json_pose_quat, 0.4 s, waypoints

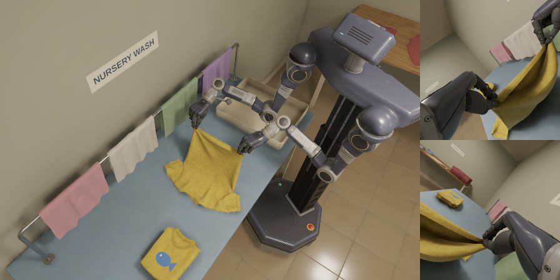R 527 -348 1042, 45 22 -87, 77 39 50, 0, tips 16 36 125, 24 48 125, 8 49 126, -10 43 56, -22 42 51. L 398 -111 1042, 50 0 -86, -86 -2 -50, 0, tips 15 -36 125, 24 -48 125, 7 -51 126, -11 -43 56, -22 -42 51. Base. Camera 931 569 2218, -29 -54 -79, -90 44 3
{"right": {"position": [0.527, -0.348, 1.042], "rotation": [0.137, 0.505, 0.823, 0.220], "gripper": 0.000, "thumb": [0.016, 0.036, 0.125], "index": [0.024, 0.048, 0.125], "middle": [0.008, 0.049, 0.126], "ring": [-0.010, 0.043, 0.056], "little": [-0.022, 0.042, 0.051]}, "left": {"position": [0.398, -0.111, 1.042], "rotation": [0.184, -0.688, 0.677, -0.185], "gripper": 0.000, "thumb": [0.015, -0.036, 0.125], "index": [0.024, -0.048, 0.125], "middle": [0.007, -0.051, 0.126], "ring": [-0.011, -0.043, 0.056], "little": [-0.022, -0.042, 0.051]}, "base": [0.000, 0.000, 0.000]}

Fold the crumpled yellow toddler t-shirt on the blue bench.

{"right": {"position": [0.525, -0.350, 1.043], "rotation": [0.134, 0.507, 0.823, 0.217], "thumb": [0.017, 0.056, 0.118], "index": [0.020, 0.038, 0.121], "middle": [0.005, 0.039, 0.121], "little": [-0.021, 0.041, 0.051]}, "left": {"position": [0.395, -0.114, 1.043], "rotation": [0.184, -0.690, 0.676, -0.182], "thumb": [0.017, -0.058, 0.117], "index": [0.021, -0.039, 0.121], "middle": [0.006, -0.041, 0.121]}}
